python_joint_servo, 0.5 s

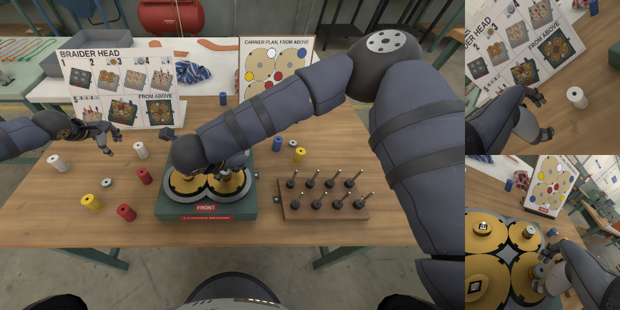R joints 103 0 -111 110 74 -98 147, 428 17 115, 1 -2 -100, 79 -61 2, 42, tips 15 18 125, 24 75 125, 6 75 126, -10 41 65, -21 39 59. L joints 86 72 -105 96 62 -41 41, 570 418 61, 0 0 -100, -100 -4 0, 50, tips 15 -14 124, 24 -79 126, 6 -79 125, -10 -40 66, -21 -39 59. Torso joints 686. Base. Head 0 52. Camera 126 0 571, 62 0 -78, 0 -100 0
right.servo_j([1.793, 0.000, -1.940, 1.913, 1.295, -1.711, 2.562])
right.gripper.move(0.042)
right.move_thumb(0.015, 0.018, 0.125)
right.move_index(0.024, 0.075, 0.125)
right.move_middle(0.006, 0.075, 0.126)
right.move_ring(-0.010, 0.041, 0.065)
right.move_little(-0.021, 0.039, 0.059)
left.servo_j([1.503, 1.261, -1.825, 1.677, 1.086, -0.708, 0.716])
left.gripper.move(0.050)
left.move_thumb(0.015, -0.014, 0.124)
left.move_index(0.024, -0.079, 0.126)
left.move_middle(0.006, -0.079, 0.125)
left.move_ring(-0.010, -0.040, 0.066)
left.move_little(-0.021, -0.039, 0.059)
torso.move(0.686)
base.move(0.000, 0.000, 0.000)
head.move(0.000, 0.902)

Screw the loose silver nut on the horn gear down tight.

right.servo_j([1.788, 0.002, -1.932, 1.913, 1.296, -1.704, 2.564])
right.gripper.move(0.032)
right.move_thumb(0.015, 0.023, 0.124)
right.move_index(0.024, 0.071, 0.126)
right.move_middle(0.006, 0.069, 0.126)
right.move_ring(-0.010, 0.040, 0.066)
right.move_little(-0.021, 0.039, 0.060)
left.move_index(0.023, -0.080, 0.126)
left.move_middle(0.006, -0.080, 0.125)
left.move_little(-0.021, -0.039, 0.060)
